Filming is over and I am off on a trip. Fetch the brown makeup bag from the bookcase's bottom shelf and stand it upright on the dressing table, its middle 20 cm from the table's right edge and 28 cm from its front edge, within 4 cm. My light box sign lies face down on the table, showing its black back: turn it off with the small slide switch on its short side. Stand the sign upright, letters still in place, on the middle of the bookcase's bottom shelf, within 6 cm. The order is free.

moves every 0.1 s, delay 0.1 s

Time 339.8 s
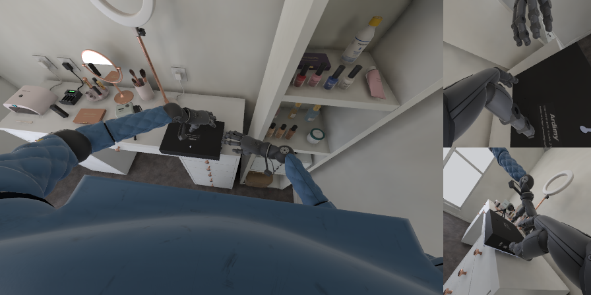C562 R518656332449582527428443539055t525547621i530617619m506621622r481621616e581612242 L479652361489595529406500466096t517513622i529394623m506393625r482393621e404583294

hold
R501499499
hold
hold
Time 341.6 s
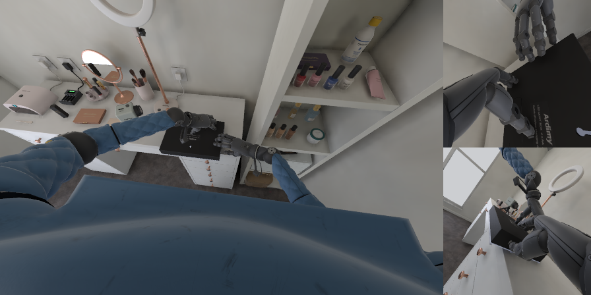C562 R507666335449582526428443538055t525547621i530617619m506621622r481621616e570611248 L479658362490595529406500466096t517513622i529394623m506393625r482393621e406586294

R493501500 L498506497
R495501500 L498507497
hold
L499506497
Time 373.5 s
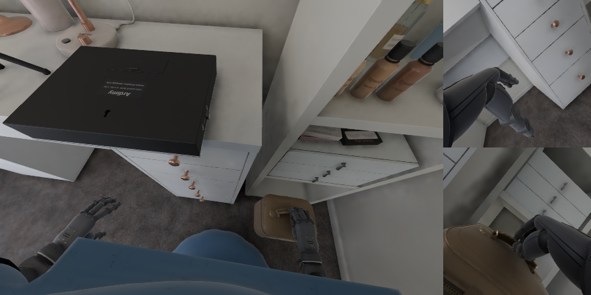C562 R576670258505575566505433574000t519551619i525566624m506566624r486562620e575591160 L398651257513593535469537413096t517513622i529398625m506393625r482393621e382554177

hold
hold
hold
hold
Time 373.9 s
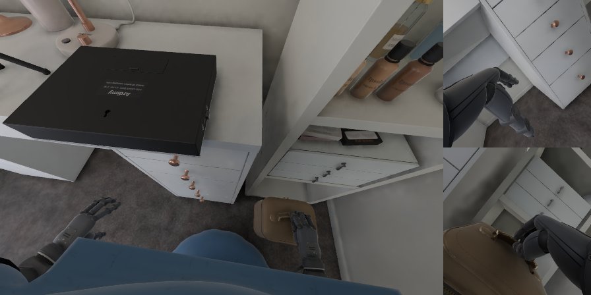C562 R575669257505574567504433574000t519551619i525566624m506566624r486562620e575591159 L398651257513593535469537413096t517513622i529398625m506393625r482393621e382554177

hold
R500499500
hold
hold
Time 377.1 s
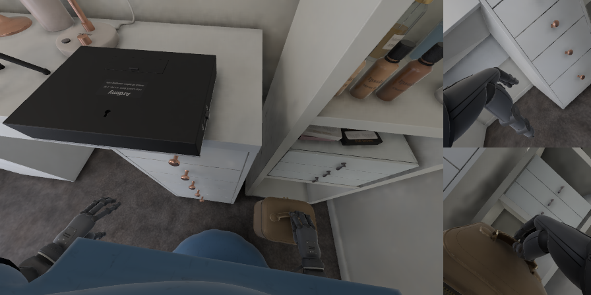C562 R575669257505574567504433574000t519551619i525566625m506566624r486563620e575591159 L398651257513593535469537413096t517513622i529398625m506393625r482393621e382554177

R500488500t505527482r500498500e499492498 L500489500501500500500e498493498
R500484500e499489497 L500486499e497490497
R500482499e498487496 L500483500e497488496
R500478500e498485495 L500479500e496485495
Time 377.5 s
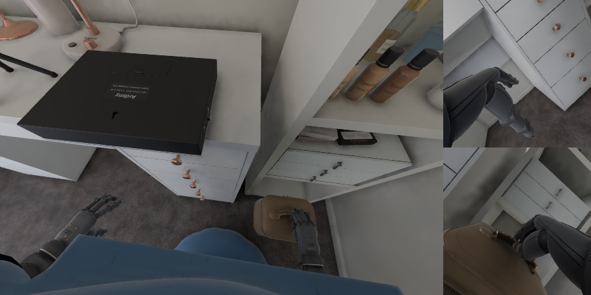C562 R576669261505574567504433574000t518551619i525566625m506566624r486563621e575592161 L398651260513592536469538413096t517513622i529398625m506393625r482393621e381554178

R500475500e499483494 L500476500e496482495
R500472500501500500500e499481493 L500473500e495480494
R500472499e498481493 L500473500e495480494
R500476499e498482495 L500477499e496483496
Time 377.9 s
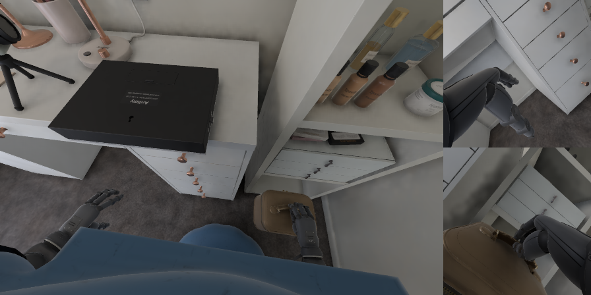C562 R576668267505574567504432574000t518551619i525566625m506566624r486563621e575593164 L399650266513592536469538413096t517513622i529398625m506393625r482393621e380555181

R500477499e499483496 L500478499e496483496
R500477499e499483496 L500478499e496483496
R500477499e499483496 L501478500e496484496
R500477499e499483496 L501478500501500500500e496483496
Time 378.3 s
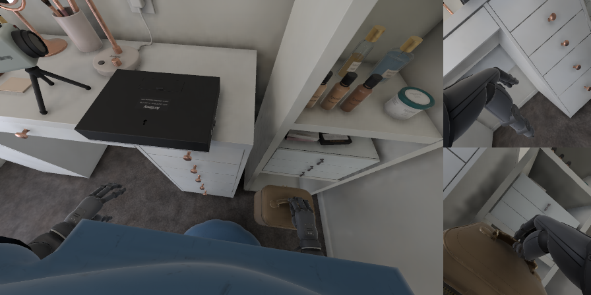C562 R577669272505574567504432574000t518551619i525566625m506566624r486563621e575596168 L400651272513592536469538413096t517513622i529398625m506393625r482393621e380558185

R500478499e499483496 L500479499e496484497
R500477499e499483496 L499479499e496483497
R500478499e499483496 L500479499e496483497
R500478500e500483497 L501479499e497484497
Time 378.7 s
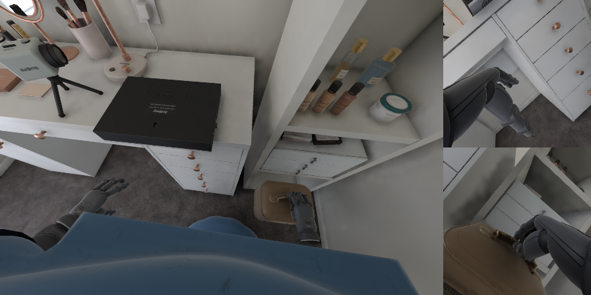C561 R578669278505574567504432574000t518551619i525566625m506566624r486563621e575598172 L401651278513592537469539413096t517513622i529398625m506393625r482393621e379560188

R501477499e500482496 L500478499e497483496
R501477499e499482496 L500478500e496483497
R500479499e499483497 L500479500e496483498
R500479499e499483498 L500480499e497484498
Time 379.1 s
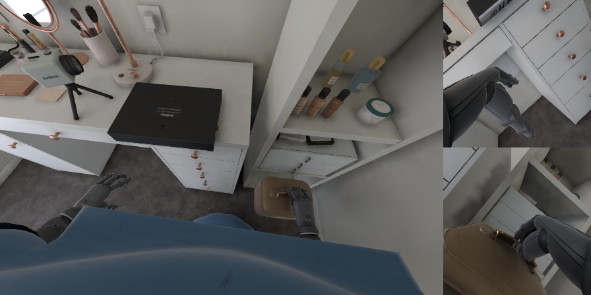C561 R579670283505574567504433574000t518551619i525566625m506566624r486563621e576600175 L402652283513592537469539413096t517513622i529398625m506393625r482393621e378562192

R500477499e499482497 L500478499e497483497
R500476499e499481496 L500476499e497481497
R500477499e499482497 L500478499e497482498
R500477499e499482497 L501478500e497483498
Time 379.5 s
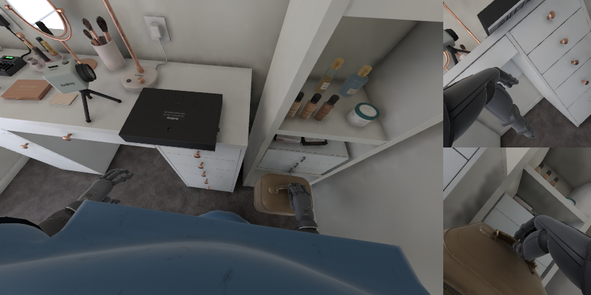C561 R579670287505574567504432574000t518551619i525566625m506566624r486563621e576601179 L402652287513592537469539413096t517513622i529398625m506393625r482393621e377564195

R500478499e500482497 L501479500e497483498
R500478499e500482497 L500479499499500500500e497483498
R500478499e499482497 L500479499e497482498
R500478499e499482497 L500478499e497482498
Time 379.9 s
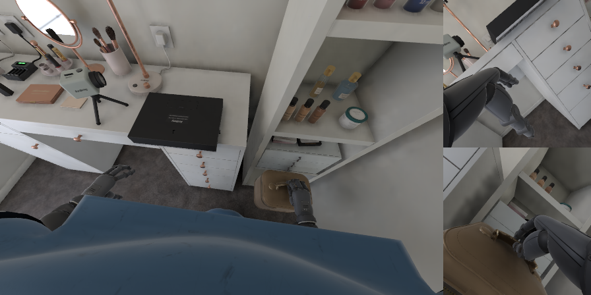C561 R580670291505574567504432574000t518551619i525566625m506566624r486563621e576603182 L403652291513592536469538413096t517513622i529398625m506393625r482393621e377565199

R501478499e500482497 L500479499e498483498
R500479499e500482498 L500480499e498483499
R500479499e499482498 L500480499e498483499
R500479499e499482498 L500480499e498483499
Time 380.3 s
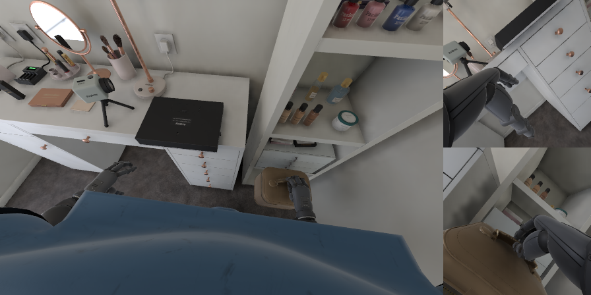C561 R580671295505574567504433574000t518551619i525566625m506566624r486563621e577604185 L403653295513592536469538413096t517513622i529398625m506393625r482393621e376566202

R501478499e499482498 L500479499e498482499
R500478499499500500500e499481498 L501479499e498482499
R500478499e499481498 L501479499e498482499
R500480499e500482499 L500481499e499483499
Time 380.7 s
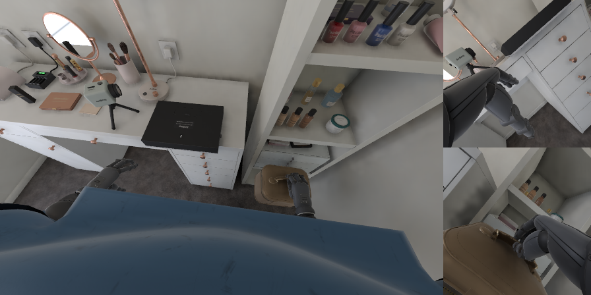C561 R581671298505574567504433574000t518551619i525566625m506566624r486563621e577605188 L404653298513592536469538413096t517513622i529398625m506393625r482393621e376567204

R500484499e500483501 L499484499e499485500
R500487499e500486501 L500488499e500488501
R500491498e499491501 L501492500e500493500
R500495498e499497499 L500495500
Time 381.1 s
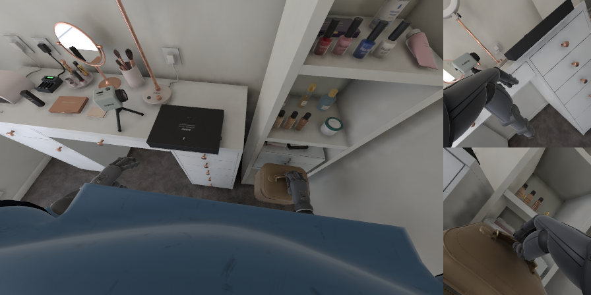C561 R581673301505574567504433574000t518551619i525566625m506566624r486563621e577607191 L404655301513592536469538413096t517513622i529398625m506393625r482393621e376570207

Re500500499 L500497499
hold
hold
hold
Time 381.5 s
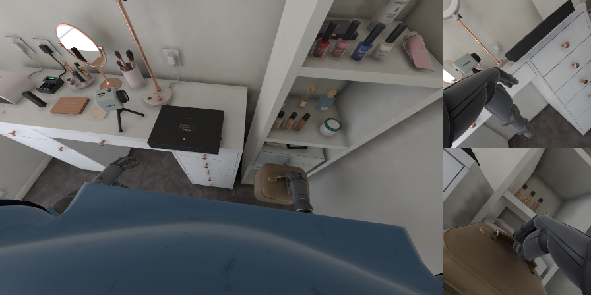C561 R581674301505574567504433574000t518551619i525566625m506566624r486563621e577607191 L404655301513593536469538413096t517513622i529398625m506393625r482393621e376571207

hold
hold
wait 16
Rt505527481m500492497
hold
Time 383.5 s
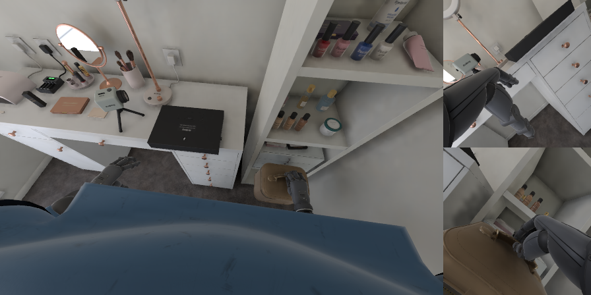C561 R581673301505574567504433574000t518551619i525566625m506566624r486563621e577607191 L404655301513592536469538413096t517513622i529398625m506393625r482393621e376570207

hold
hold
hold
hold
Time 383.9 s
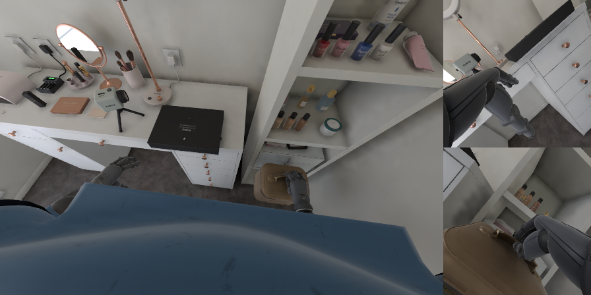C561 R581673301505574567504433574000t518551618i525566625m506566624r486563621e577607191 L404655301513592536469538413096t517513622i529398625m506393625r482393621e376570207

hold
hold
hold
hold
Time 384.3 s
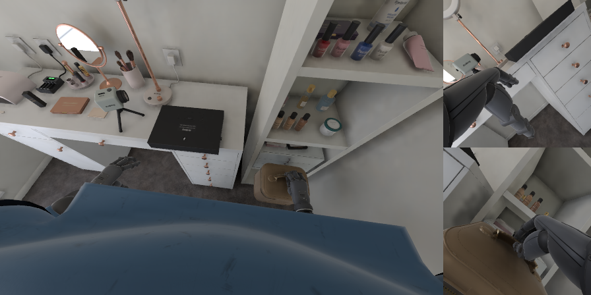C561 R581673301505574567504433574000t518551618i525567625m506566624r486563621e577607191 L404655301513592536469538413096t517513622i529398625m506393625r482393621e376570207

hold
hold
hold
hold
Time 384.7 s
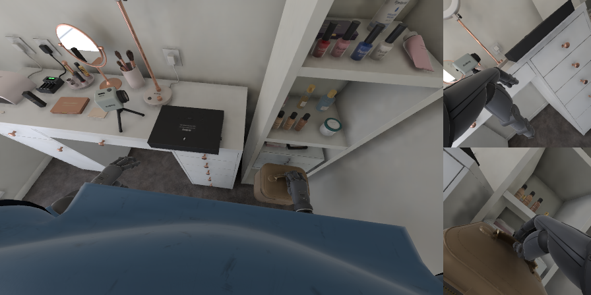C561 R581673301505574567504433574000t518551618i525567625m506566624r486563621e577607191 L404655301513592536469538413096t517513622i529398625m506393625r482393621e376570207

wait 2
R493487498500499500500
R486475496500496500500
R479465495500493501500
R475460493501491501500
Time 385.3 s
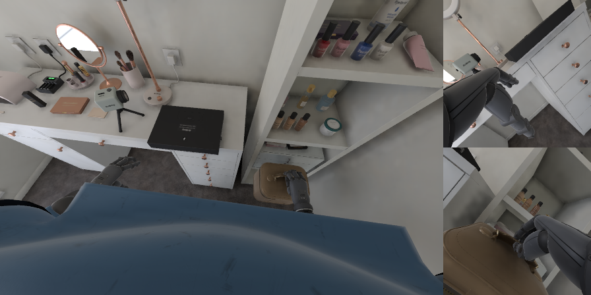C561 R577667300502575567501433575000t518551618i525567625m506566624r486563621e578604186 L404655301513592536469538413096t517513622i529398625m506393625r482393621e376570207

R474457492501489500500
R474456492501488500500
R475456492501486501500
R475457492501484501500
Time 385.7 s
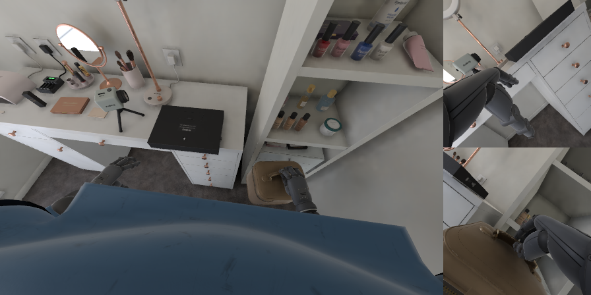C561 R565649297491574567489433573000t518551618i525567625m506566624r486563621e587598179 L404655301513592536469538413096t517513622i529398625m506393625r482393621e376570207

R476457493501483501500
R477458494500483500500
R477458495500483500500
R477458497501483501500
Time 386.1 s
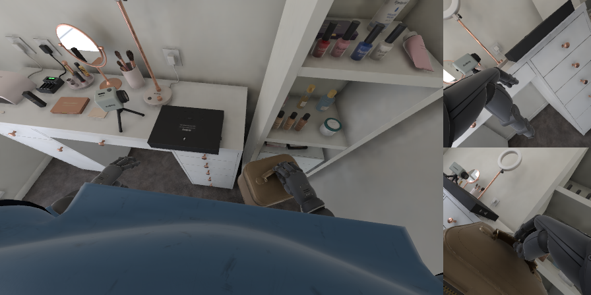C561 R553631294474574562471433568000t518551618i525567625m506566624r486563621e606590182 L404655301513592536469538413096t517513622i529398625m506393625r482393621e376570207

R477458499501483501500
R477457502500483501500
R476456505500484501500
R475456507500485500500
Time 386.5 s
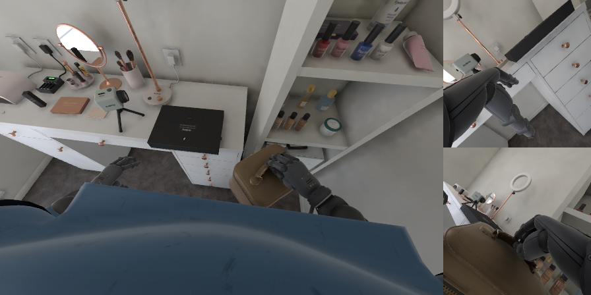C561 R542613294459574553455432559000t518551618i525567625m506566624r486563621e623584199 L404655301513592536469538413096t517513622i529398625m506393625r482393621e376570207

R475457510500486500500
R475458513500488500500
R474459517500490501500
R474460519501491501500
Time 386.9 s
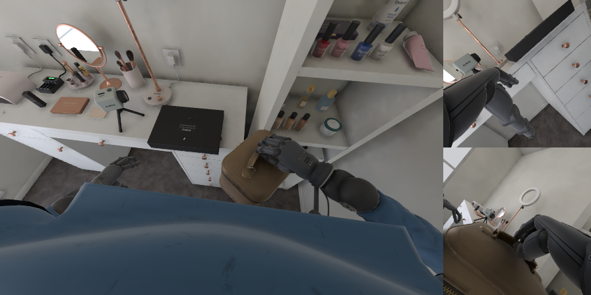C561 R531596299450574544444433549000t518551618i525567625m506566624r486563621e629583222 L404655301513593536469538413096t517513622i529398625m506393625r482393621e376570207

R473460521501493501500e486512554
R473462523500495500500
R474464526
R475466529
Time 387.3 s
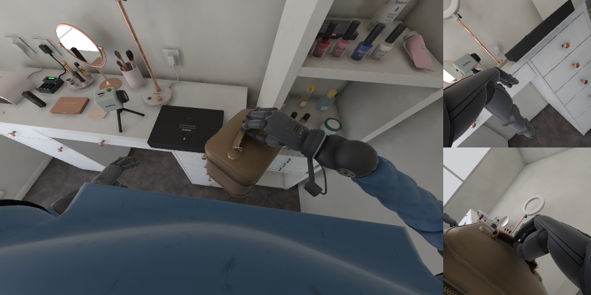C561 R519580309446574539440433543000t518551618i525567625m506566624r486563621e620588246 L404655301513592536469538413096t517513622i529398625m506393625r482393621e376570207

R475469531501501501500
R475472533501503501500
R476475536500505500500
R476477537500507500500
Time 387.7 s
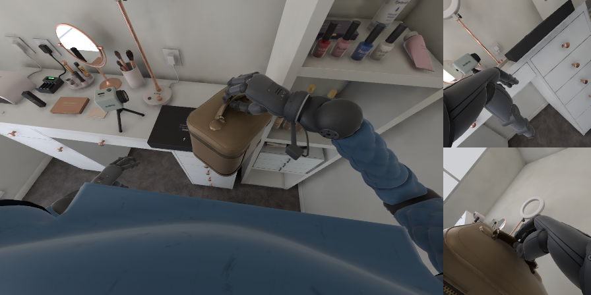C561 R507569324446574540441433545000t518551618i525567625m506566624r486563621e605589267 L404655301513593536469538413096t517513622i529398625m506393625r482393621e376570207

R477481539501509500500
R478484540501511500500
R480488542501513501500
R482491543500514501500e467489523
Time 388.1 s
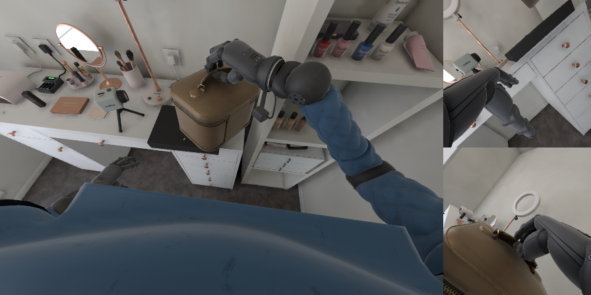C562 R497562342453574547448433553000t518551618i525567625m506566624r486563621e587588280 L404655301513592536469538413096t517513622i529398625m506393625r482393621e376570206

R483496544500515500500e469486521
R485498546501516500500e463491516
R487503545501517500500e459496510
R488506544501517500500e464492510
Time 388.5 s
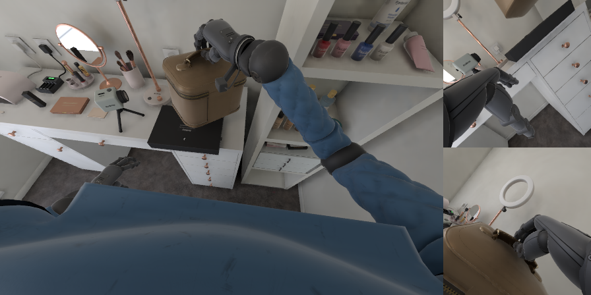C562 R489561362464575556461433563000t518551618i525567625m506566624r486563621e571583287 L404655301513592536469538413096t517513622i529398625m506393625r482393621e376570206

R491510543501517500500e474483514
R494514543501518500500e480475516
R497517543501518500500e480472516
R500520542501517500500e477471515
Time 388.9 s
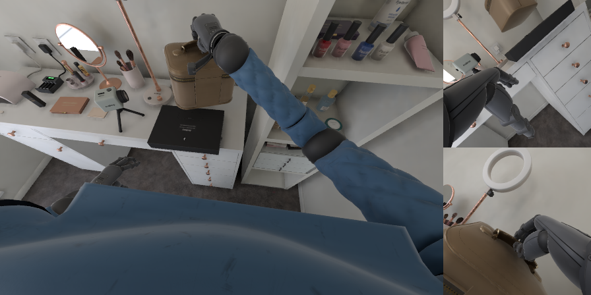C562 R485567382480575564478433571000t518551618i525567625m506566624r486563621e561574294 L404655301513592536469538413096t517513622i529398625m506393625r482393621e376570206

R504525540500515500500e477472512
R508526538500513500500e475472509
R513523530501510500500e479476506
R514518520501506500500e486483503
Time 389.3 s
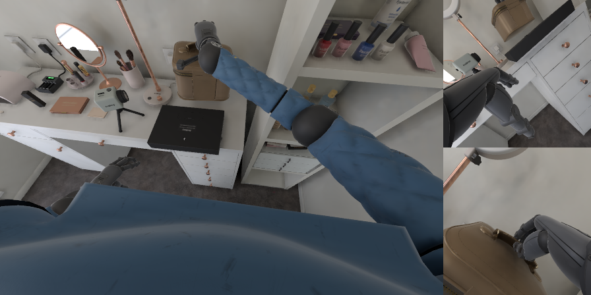C562 R487578399494575566493434574000t518551618i525567625m506566624r486563621e551562298 L404655300513593536469538413096t517513622i529398625m506393625r482393621e376570206

R511509510e493491502
R505502502e497497501
hold
hold
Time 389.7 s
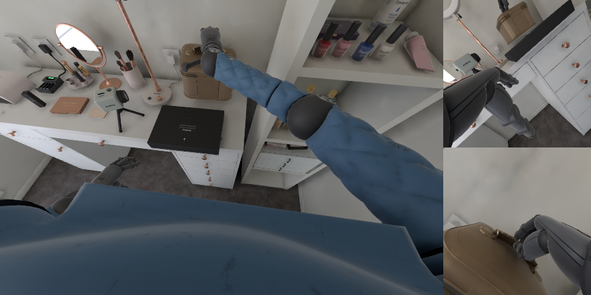C562 R489583404496574567496433574000t518551618i525567625m506566624r486563621e549560298 L404655300513592536469538413096t517513622i529398625m506393625r482393621e376570206

hold
Rt506526482i498477491r500497499
R502497498
R502496497
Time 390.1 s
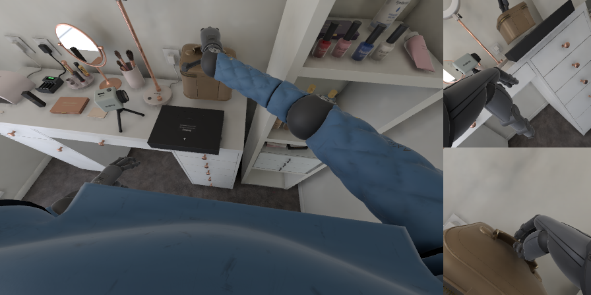C562 R490583404496574567496433574000t518551618i525567625m506566624r486563621e549560298 L404655300513592536469538413096t517513622i529398625m506393625r482393621e376570206

R502496497
hold
hold
hold
